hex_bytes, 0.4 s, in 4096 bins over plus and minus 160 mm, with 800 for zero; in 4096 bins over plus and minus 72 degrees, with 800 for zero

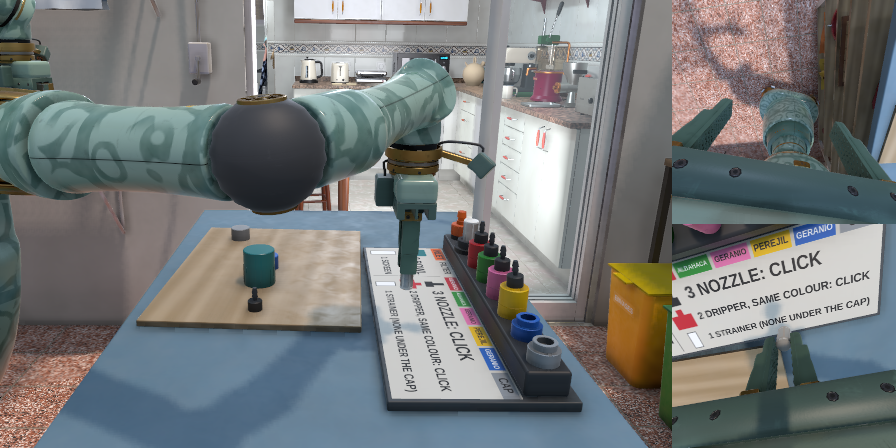R 96 267 703, 0 100 1, 0 1 -100, 16. L -566 154 1059, 0 100 0, 95 0 -32, 110. Base. Camera 384, 0 30 96, 100 -1 0

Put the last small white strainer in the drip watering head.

BF09BB71D8017F9801E05800800800800800800000800800800
